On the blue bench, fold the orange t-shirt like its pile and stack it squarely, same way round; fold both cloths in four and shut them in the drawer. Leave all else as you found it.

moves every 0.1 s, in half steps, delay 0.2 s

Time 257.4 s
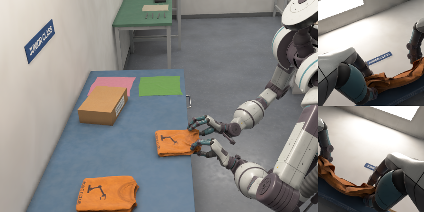C529 R537759643406522476478403494013t522537653i530573655m506568654e675747733 L537758603407520530520598494009t522460653i530431655m506431655e599720484

Rt500506500i500495500m500495500 Lt500498499i500508498m500506499
Rt500506500i500495500m500495500 Li500506498m500507499
Rt500507500i500495500 Lt501485496i499512496m500504497
Rt500509499i500494499 Lt502474493i499516494m501506497
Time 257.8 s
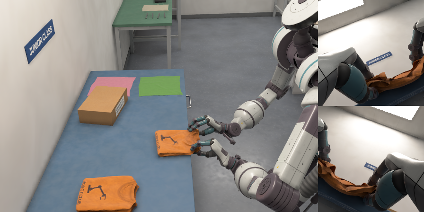C529 R538759643406523476478403494007t522538654i530568655m506564655e675747733 L537758603407520530520598494007t522462654i530435656m506435655e599720484

Rt500510499i500494499 Lt503466489i499521491m501507495
Rt500510498m500497499 Li499521491
Rt501520494i499489496m501493497
Rt502530490i499483493m501490495
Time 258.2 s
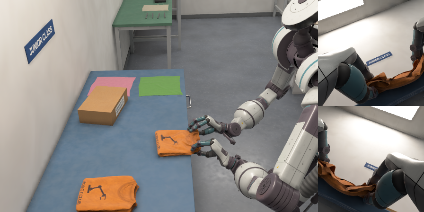C529 R538759643406523476478403494004t522539655i530565655m505563656e675747733 L537758603407520530520598494004t521460654i526435655m506436654e599720484

Rt503533488i499481492m501489494
hold
L494504498
hold
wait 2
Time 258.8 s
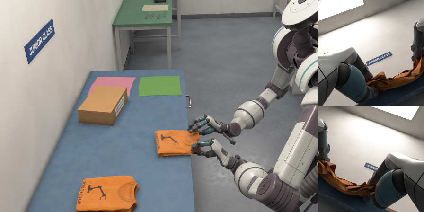C529 R538759643406523476478403494002t522540655i530563655m505561655e675747733 L537758603407520530520598494004t521459654i528435655m506436654e599720484

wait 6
R488496500 L498500500
R494490498500500502500 L498494500498500496500
R500476498500498498500 L498480500498500492500
R502464498502498494500 L500468500498500490500
R500460500504500490500t502530490i499484493m502492495 L498462500496500488500e494472480
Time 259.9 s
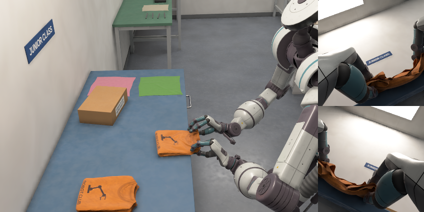C529 R538759643406523476478403494002t522540655i530563655m505561655e675747734 L537758603407522529521598493004t521459654i528435655m506436654e599720483

R498458500504500486500t501523493i499488495m501494497 L494458500496500486500e492468478
R494456500504500484500t500518495i499491497m501495498 L490458500496500484500e494468480
R492456500504500484500t501521494i499489496m501494497e536516466 L490460500496500484500e496470480
R492458500504500484500t501524493i499486495m501493497e534522460 L488460500494500484500e494468482
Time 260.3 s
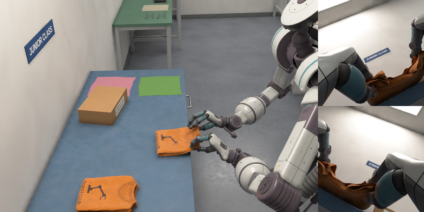C529 R537750643408532476469405492002t522540655i530564655m505562655e681747733 L536750603410532528530595491004t521460654i528435655m506436654e598713478

R490458500504500484500t502528490i499484493m501492495e506510484 L486460500494500484500e492468484
R486456500504500484500t502531489i499482492m501491495e468490524 L484462502494500482500e490468484
R482458502504500484500t502529490i500484493m501492495 L482462502496500482500e490466486
R482466500504500484500t502531489i500482492 L482468502496500484500e490468488
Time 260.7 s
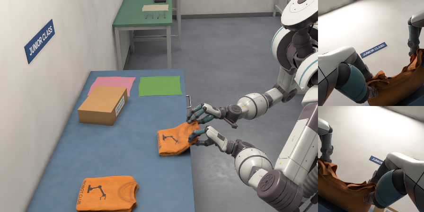C529 R536743643412542477459409489002t522540655i529564655m506561655e684749728 L534743603413542527540591487004t521460654i528435655m506436654e597708476

R484470500504500486500t501528491i499484494m500492496 L484470500496500486500e490470490
R488480500504500488500t501527491 L488478498496500490500
R492484500504500492500t501528490 L492482500498500494500
R496490500502500496500t501523493i500488495m501494497 L496492500500500496500
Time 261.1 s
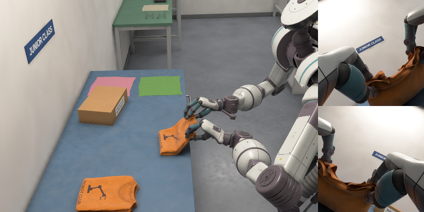C529 R532736643418552478450415487002t523541655i531564655m506562655e670742740 L530736603419553525551585484003t521460654i528435655m506437654e594701473

R500496500500500498500t501520494i500490496m501495498
hold
hold
hold
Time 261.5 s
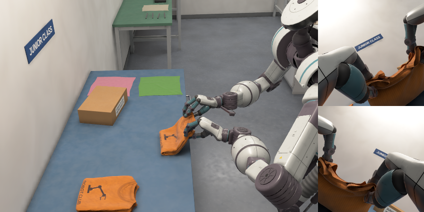C529 R531734643420556479446417486002t522540655i530564655m506561655e665739744 L529734603421556525553583484003t521460654i528435655m506437654e594700473

hold
L502498500
hold
L502498500
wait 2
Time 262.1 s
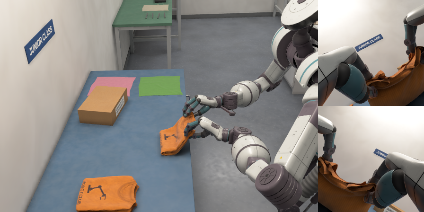C529 R531734643420556479446417486002t522540655i529564655m506561655e665739744 L529734603421556525553583484003t521460654i528435655m506437654e594700473

R492490500502500496500 L492490502498500496500
R484476502502500494500 L484478502498500494500
R472462502502500490500t500521494i500488496 L472466502496500490500
R466458502504500486500t500519494i500489496 L466460500496500486500e476458496
R460450500504500486500t500520494i500488496 L460452500496500486500e474450496
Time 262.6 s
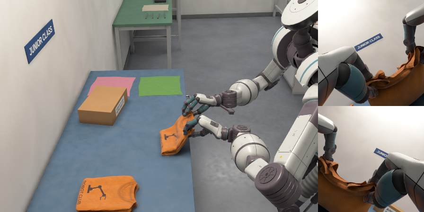C529 R529731643421557479445418485002t522540655i529564655m506561655e661737746 L528731604422557524555582483003t521460654i528435655m506437654e593698473

R458452498504500486500t501524493i499487495m501494497 L460454498496500486500e476450496
R456450494504500486500t501527491i499487494m501493496 L458456496496500486500e480452496
R456454494504500486500t502530490i498485494m501492496 L458456494496500486500e482454496
R456454492504500488500t502531489i498483493 L456456492498502490500e486454494
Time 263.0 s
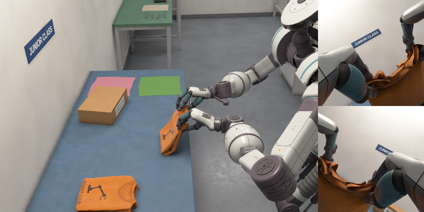C529 R520721643427566481436425484002t522540655i530563655m506561655e639728751 L519722604428566522563575480003t521460654i528435655m506437654e587687472

R456458490502500492500t502533488i498480492m501491495 L458460490498502492500e490456492
R454460486502498492500 L456460486498500494500e492458492
R454460482502498494500t502531489i499483493m500492496 L456462482498500494500
R452462480502500494500t501532488m500491495 L454466480498500492500
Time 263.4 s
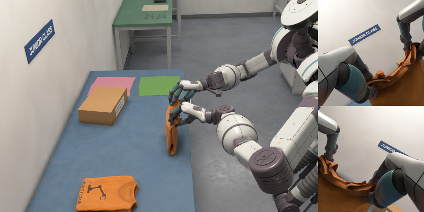C529 R511713641432572483431430482001t523540655i533562655m507561655e624723750 L510714602434572521568570478003t521460654i528435655m506437654e584677471

R452466478502500494500t502534488i494485493 L452468478498500492500
R450470476502500492500t503533488i497482492e436482472 L450470476498500494500e500464492
R450476476e438484468 L452476474498500494500e502466492
R452478470500500496500 L452480470e506472488
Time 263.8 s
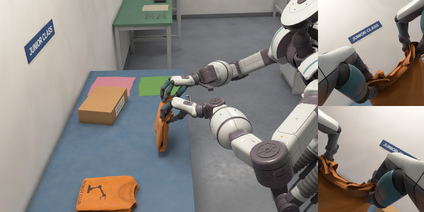C529 R502706638436575483428433481000t521541655i531563655m506561655e613721746 L502708598437575520572566478003t521460654i528436655m506437654e584672470

R454484466i494483492 L454484466e510478486
R456480460 L456482460500500498500
R458484458500502500500 L458484456
R462486456t502530489i494485493 L462486456
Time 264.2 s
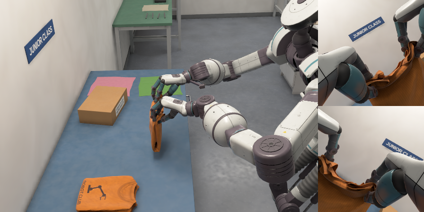C529 R490701631438577484425436481000t522541655i535562655m506561655e598719736 L490703592439577519573564477003t521460654i528436655m506437654e585665467

R462486454t502527491i495486494m500492496 L462488454500502500500
R464486454500500498500t502526491i496486494 L464488452e520480482
R464488452t502522493i499487495m500494497 L464490450500502498500
R464492450t502524492i498486494m501493497e458492450 L464490450
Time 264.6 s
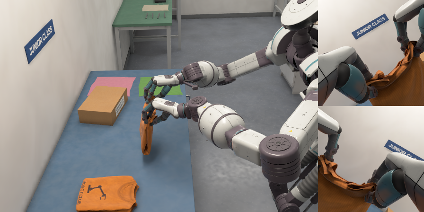C529 R483699623439577484425437481000t521542654i530564655m506561655e591720727 L483700583440578519574563476003t522460654i528436655m506437654e588663464

R466494450502500500500t501518495i499490496m501495498 L464492452
R466492452t502520494i499488496 L464494450
R464492452500502500500t502523493i498486495m501493497 L464496448
R464496450t502526491i498484494m501492496 L464496450500500498500
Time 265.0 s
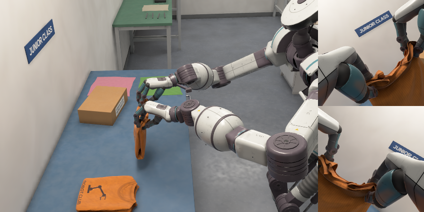C529 R474697611440578485424438481001t521542655i531564655m506561655e579718714 L474698572441578520574562476003t522460654i528436655m506437654e593659460

R464496452t503528490i498483493 L464496452e506480494
R462498454500500500500t503531488i499482492m500491495e470488452 L462498454e504484496
R462498454t504533488i499481492e472486452 L462500454
R462498452m501491495e474488450 L462500452
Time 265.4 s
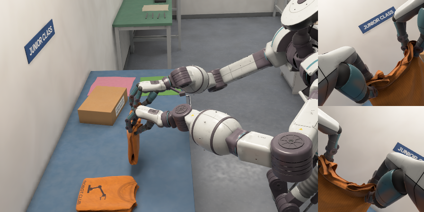C529 R467696602440579485424438481000t521541655i529563655m506561655e574717706 L467698563442579520575562475003t522460654i528436655m506437654e594657459

R464502450e476490448 L464500450
R464500450e476490448 L466500450498502500500
R464498452500502500500i496482492e478488448 L466498450
R464500452e480488448 L464500450
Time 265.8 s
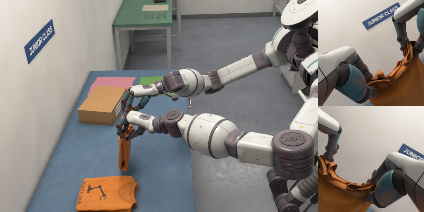C529 R459696592440579485423439481000t522542655i533562655m506561655e568715695 L459698553442579520575562475003t522460654i528436655m506437654e595655459

R464498452e482486448 L464500452
R466502452e482488448 L464500452
R464500452e484486448 L464500450
R464500452e484482448 L464500450
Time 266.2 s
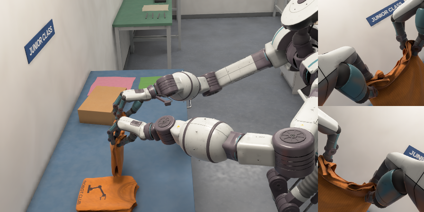C529 R450696581441579486423439482000t521542654i527564655m506560654e563711681 L450698541442579520575561474003t522460654i528436655m506437654e594653459

R462498452e484480448 L464498452
R462500454e486480446 L462502454500500500500
R460500454e486478446 L460500454
R460500456498502502500e486476446 L458500454
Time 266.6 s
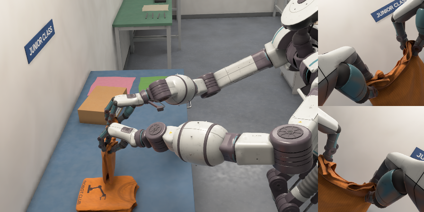C529 R443696572441579486423439482000t521542654i527564655m506560654e560708673 L443698532442579520575561474003t522460654i528436655m506437654e592651460

R458502458 L460502456500500500500
R458500458 L458502458
R456500460e484456454 L456500458
R454504462e476436464 L454504462
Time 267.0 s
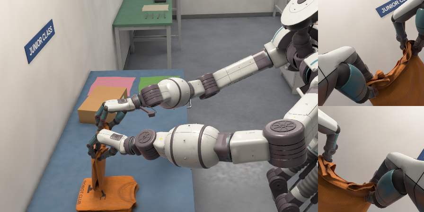C529 R434697562440579486423439483000t521542654i527564655m506560654e556703661 L434698523442579520575561474003t522460654i528436655m506437654e588648463

R452506466e474426468 L452506464
R456508470500500500500e480434466 L456510468
R462508476e486444466 L462508472
R472506482e492458472 L472506480
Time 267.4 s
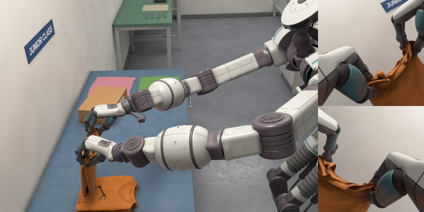C529 R423698553440579486423438483000t521542654i527564655m506560654e551687650 L423699514442579521575561474003t522460654i528436655m506437654e579645471

R480500488e496470480 L480502488
Re498486490 L492502494
L498500498
Rt503529490i502482493m501492496
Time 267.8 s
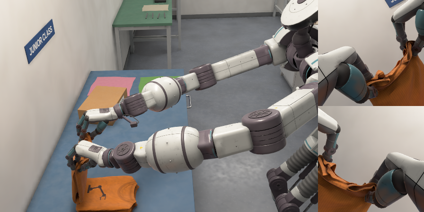C529 R417699549440579486423439482000t521542654i527564655m506561654e550680645 L418701510442579521575561474003t522460654i528436655m506437654e576645475

Rt502522493i502486495m500494497
Rt501518495i501489496m500496498
hold
hold
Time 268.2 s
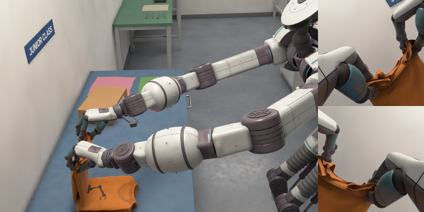C529 R417699549440579486423439483000t522542655i531563655m506561655e550680645 L418701510442579520575561474003t522460654i528436655m506437654e576645475

R500500500
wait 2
R498502500 L494500500500502500500
R494506500e498490498 L488502500
R490512500500502500500e498486494 L480510502500502500500
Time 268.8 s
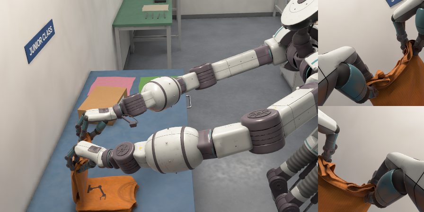C529 R417699549440579486423439483001t522541655i530563655m506561655e550680645 L417701510442579521574562474003t522460654i528436655m506437654e575645476

R488520504500504500500t501520494e498488492 L476518502500502500500
R492528504500504500500e498492494 L480524504500504500500
R496530504500504500500e500492500 L490526502
R508526504500502502500e496494512 L504526502500502502500
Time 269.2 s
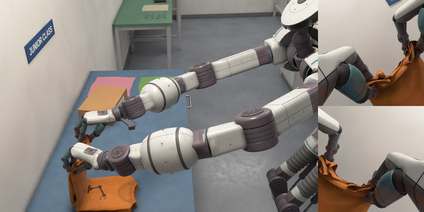C529 R415702550440579487423439484001t522541655i530563655m506561655e550679644 L413703511442579522574562473003t522460654i528435655m506437654e572646479

R520520502500500504500e494496526 L516520500500500504500
R526514502500500504500e494492534 L526514498500498504500
R530510500500500504500t501521494i499489496m501495498e494490534 L532506502502498504500
R530506502e496494534 L536504500502500504500
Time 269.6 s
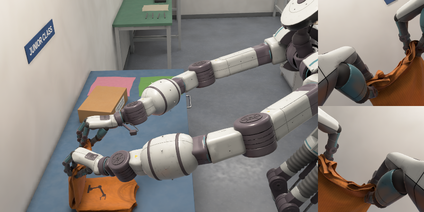C529 R418708550438577488424437485000t522541655i530563655m506561655e549677648 L415709511441578522573563472003t522460654i528435655m506437654e573653478

R532506500498498502500t501522493m500495497e500514532 L536506500502500504500
R532508500498498502500t501520494i499490496m500496497e504526530 L534508500502500504500
R532510502500498504500t501521494i499489496m500495497 L534510502502500504500
R530510502500498506500t501519494i499490496m501496498 L532512502502500506500
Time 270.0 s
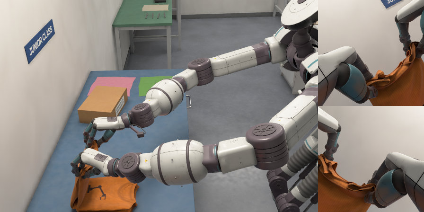C529 R425709550436576487426435485000t522541655i530563655m505560655e548679655 L423710511439576523571565474003t522460654i528435655m506437654e581658470

R530514502498498506500t501521494i499489496m501495498 L532514500502500506500
R530516500498498506500t501519494i499490496m501496498 L532516500502500506500
R530518502500500506500 L532516500504498506500
R530520500500500506500e506520518 L532520502504498506500
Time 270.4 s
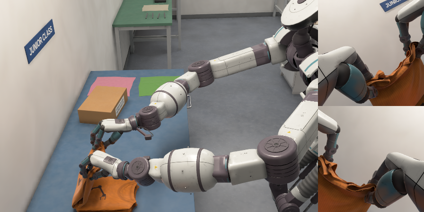C529 R431711550433573485429432485000t521541655i530563655m506561655e549683659 L429712511436573523569568474003t522460654i528435655m506437654e587665465

R528520500498498506500e506518518 L530520500502500508500
R528522502498498506500e508522518 L528520500502500508500
R528522502498500506500m500496498e508526516 L528522502502500508500
R526522500498500506500 L528522502502498506500
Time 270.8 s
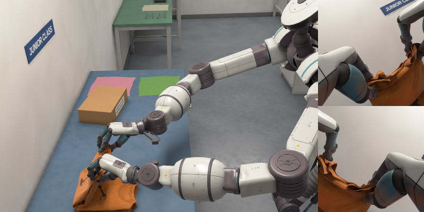C529 R438716551430569484432428485001t521540655i530562655m506560655e551689664 L436716511432570524565572477003t522460654i528435655m506437654e597680462

R526524500498498506500 L526524502504498506500
R524524500498498508500 L524522502504500508500
R522528502500498508500 L524528500502500508500
R522528500500498506500 L520524502502498508500
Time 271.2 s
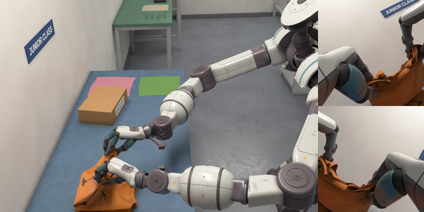C529 R443720551426565483436424485001t521540655i530562655m506560655e553695667 L441720511429566524562575479003t522460654i528435655m506437654e604692461

R518522500498500506500e508516506 L518522502502498506500
R514520500498500504500 L514518500
R510514500 L510512498502500504500
R506508500500500502500 L504508500
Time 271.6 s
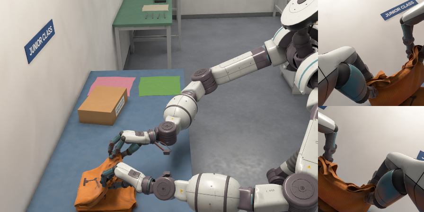C529 R447725550424562481440422486001t521540655i530562655m506560655e555699668 L445725511426563524560578480003t522460654i528435655m506437654e610702463

hold
hold
hold
hold
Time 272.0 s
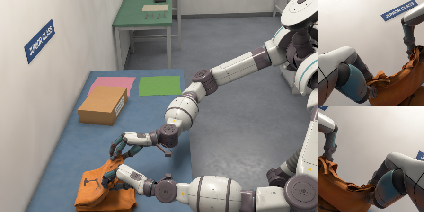C529 R447726550423561482440421486001t521540655i530562655m506560655e555700668 L446726511425562525558579481003t522460654i528435655m506437654e610704464

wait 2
R502506500 L504504500
R506510500500500502500 L510510500500500502500
R512518500498500504500 L514518500500500504500
R516522498498500506500 L516522498502500506500
R518526498 L516524498
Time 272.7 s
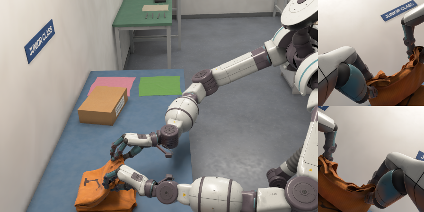C529 R448727550423561481441421486001t521540655i530562655m506560655e556701668 L447727511425561525558579481003t522460654i528435655m506437654e611705464

R516524498500500506500 L516524498502500504500
R514526498498500506500e508516498 L516522500502500506500
R514530498498500506500t501521494e508516498 L518528498502500506500
R514526498t501520495e508514498 L516526498
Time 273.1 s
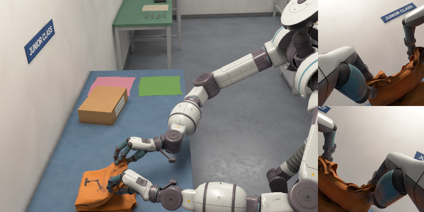C529 R452732550421558481444418486001t521540655i530562655m506560655e558706668 L450732511423558526555581482003t522460654i528435655m506437654e615711465

R514526498500498504500 L514526498500498504500
R512526498500498504500 L514524498500498504500
R512530500500498504500 L514528498502498504500
R512526498498498504500 L512524498502498504500
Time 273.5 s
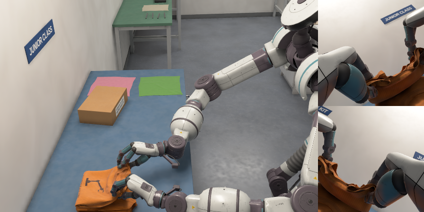C529 R455738549419555480447416486001t521540655i530562655m506561655e560709668 L454737510421555526553583482003t522459654i528435655m506437654e619717468

R510526498 L512528500
R510526498 L508524498500498502500
R506522500 L506520498
R504518500e502502498 L504516500
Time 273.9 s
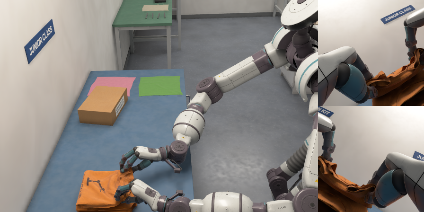C529 R457744549418553479448415487000t521541655i530562655m506561655e562713667 L456743510419553525551585484003t521459654i528435655m506437654e623724471

R502512500 L502512500
hold
hold
hold
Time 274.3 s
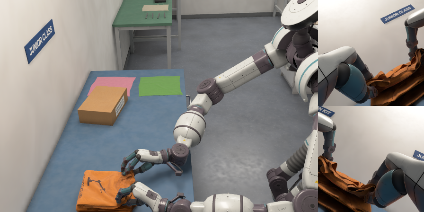C529 R458747549418553478449415487000t521541655i530562655m506561655e563714667 L457746510419553525551585484003t521459654i528435655m506437654e624725472

hold
L500500500
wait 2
R502500500t501518494i500492497m500497498 Lt503470490i501520492
R504502500t501509497i500502500m500506500 Lt502482494i502506498m500498499
R504500500t500496498i500516501m500518500 Lt500501498i502489500m500484500
R504498500t500487499i500523500m500523500 L500498500t500512499i502481500m500477501
R502496500t500486499i500522499m500520500 L498496500t500515499i501479498m500481500
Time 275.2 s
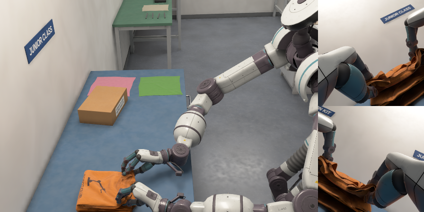C529 R458747549418553479448415487003t521540655i530564655m506564655e563714667 L457746510419553525551585484005t522459654i529433656m506434654e624725472

R500496498t500488500i500516499m500512500 L496494502t500513500i500483498m500489500
R496496498t500491500i500505500m500505500 L496496502t500510500i500493499m500497500
R494496498t500492500 L494496502t500508501i500499500
R494494498 L494496500t500506501i500502501
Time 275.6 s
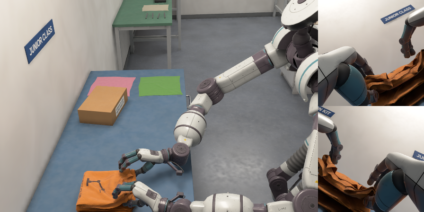C529 R459746549418553479449415487036t521531653i530588655m506587655e563714667 L456744510419553525551585484037t522470652i530412654m506412654e623725472

R496494498 L496496500
R496494498 L496496500i500501500
R496494498t500500501 L496494502t499501501
Rt500503501
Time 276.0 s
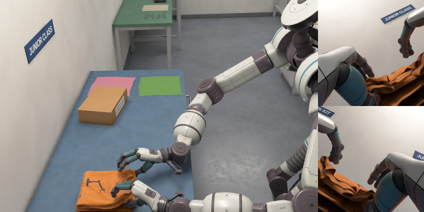C529 R458745549418553479448415487042t521525653i530587655m506587655e563713667 L456743510419553525551585484042t522475653i530412655m506412655e623724472

Rt500504501 L498498500t499498500
Rt500504500 Lt500497500
Lt500496499
hold
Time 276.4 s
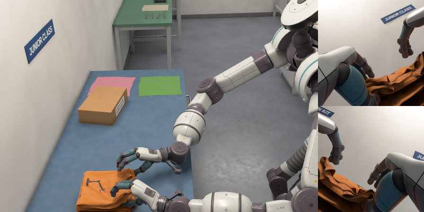C529 R457744549418553479448415487041t521526654i530587655m506587655e562713667 L455743510419553525551585484042t521475654i530413654m506412655e622724472

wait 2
R506500500 L506500500
R512500500 L514500500
R522500500 L522500498
R528500502e502502512 L526498498
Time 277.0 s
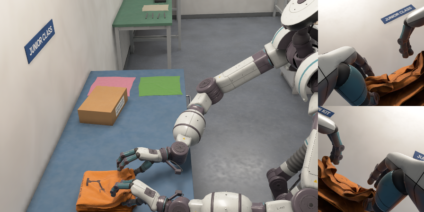C529 R457744549418553479448415487038t521528653i530587655m506587655e562713667 L455743510419553525551585484038t521471653i530413654m506412655e623724472

R530500504 L528498498
R528500504 L530500500
R528502504 L528502498
R528500502 L528500498500500498500
